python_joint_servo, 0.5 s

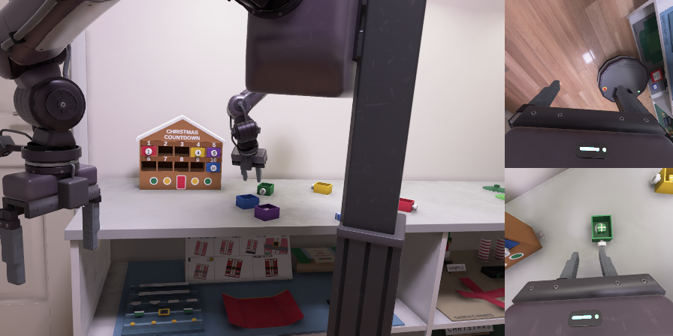R joints 75 70 -121 105 -65 -45 32, 333 -478 72, 6 -55 -83, -99 -13 1, 38. L joints -52 73 29 124 -75 -22 110, 271 388 132, 0 0 -100, 0 -100 0, 110. Torso joints 827. Base. Camera -155 755 372, 36 -91 -20, -92 -38 6
right.servo_j([1.312, 1.224, -2.106, 1.831, -1.141, -0.787, 0.561])
right.gripper.move(0.038)
left.servo_j([-0.900, 1.282, 0.501, 2.157, -1.314, -0.377, 1.917])
left.gripper.move(0.110)
torso.move(0.827)
base.move(0.000, 0.000, 0.000)

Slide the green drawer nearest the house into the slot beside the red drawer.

right.servo_j([1.277, 1.280, -2.127, 1.860, -1.097, -0.842, 0.573])
left.servo_j([-0.899, 1.285, 0.499, 2.157, -1.312, -0.376, 1.918])
